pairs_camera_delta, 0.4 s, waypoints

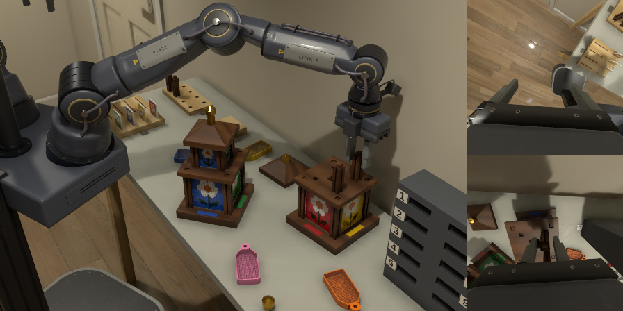R 275 7 1219, 3 83 56, 65 41 -64, 32. L -614 -475 1739, 3 83 55, 82 30 -49, 110. Base. Camera 885, -4 -83 -56

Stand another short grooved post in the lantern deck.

R: position x=-7 y=-38 z=-17 rotation rx=+0.0 ry=+0.5 rz=+0.1 | L: position x=+0 y=+0 z=+0 rotation rx=+0.0 ry=+0.0 rz=-0.1 | base forward=+0 left=+0 turn_left=+0.0
